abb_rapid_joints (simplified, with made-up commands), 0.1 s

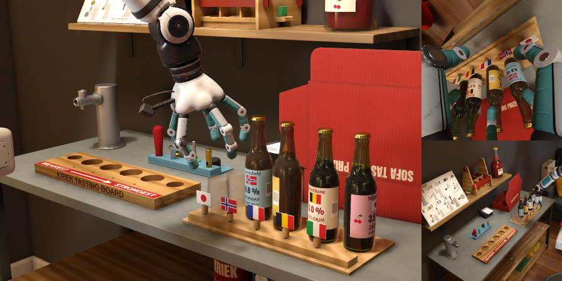R joints 35 18 120 -1 24 -26, 486 -301 202, 25 -18 -95, 95 -12 27, 109, tips 0 -63 146, 59 -19 146, 37 51 146, -37 51 147, -60 -20 146. Torso joints 746. Camera -522 -933 510, 82 52 -24, 53 -85 -2
MoveAbsJ [35.2,17.7,120.4,-0.9,23.7,-25.9], v10, fine, tool0;
g_MoveTo 109.5;
Set_thumb [0.0,-62.8,146.3];
Set_index [59.4,-19.4,146.5];
Set_middle [36.9,50.7,146.5];
Set_ring [-36.8,50.7,146.5];
Set_little [-59.9,-19.7,146.2];
Set_torso [746.1];

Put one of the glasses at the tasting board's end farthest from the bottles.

MoveAbsJ [35.0,17.3,120.4,-1.0,24.3,-25.7], v200, fine, tool0;
g_MoveTo 109.7;
Set_thumb [0.0,-62.5,146.3];
Set_index [59.4,-19.6,146.4];
Set_middle [37.0,51.1,146.5];
Set_ring [-36.9,51.1,146.5];
Set_little [-60.2,-19.9,146.2];
Set_torso [722.1];
